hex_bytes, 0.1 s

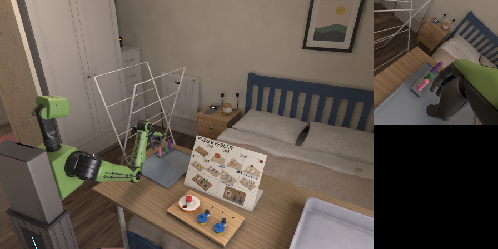R -222 868 1465, 3 100 -2, 49 0 87, 26, tips 15 26 124, 23 67 125, 6 67 126, -10 40 67. Base. Camera 995, -1 44 90, 100 2 0

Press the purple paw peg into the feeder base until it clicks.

800800800800800800BA7800800800800800800800800800800800800800800880
